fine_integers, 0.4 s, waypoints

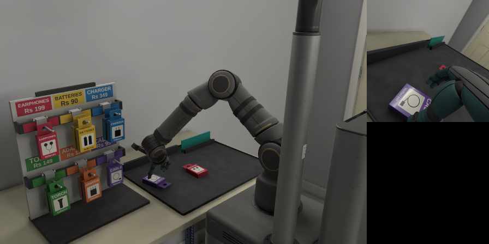R 538 86 54, 36 8 -93, 21 -98 0, 65, tips 12 0 105, 18 78 105, 3 78 105. Base. Camera -408 795 682, 70 -63 -34, -67 -74 0
53820,8603,5428,-30284,-3164,-5815,6533,1246,-13,10464,1755,7769,10520,309,7791,10539,0,0,0

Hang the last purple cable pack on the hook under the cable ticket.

54040,8981,2058,-30379,-3079,-5881,6515,1255,-50,10463,1751,7788,10518,313,7810,10540,-5,19,0
